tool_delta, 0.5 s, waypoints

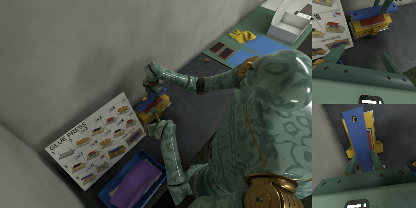R -19 863 702, -1 100 0, 74 1 -67, 40. L 4 810 481, -15 78 60, 97 -1 26, 110. Base. Camera 992, 0 80 60, 100 0 0

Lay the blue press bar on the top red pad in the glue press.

R500500508500500500491 L500500500500500500500
